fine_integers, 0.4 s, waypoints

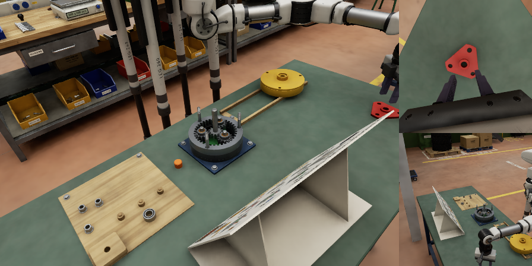R 819 306 68, -1 0 -100, 80 -60 -1, 44. Base. Camera 1041 -650 591, -63 46 -63, 64 76 -8
81877,30553,6786,-27965,-14090,179,4351,0,0,0

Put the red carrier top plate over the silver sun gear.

82339,31135,5916,-27979,-13956,74,4351,-9,-11,0
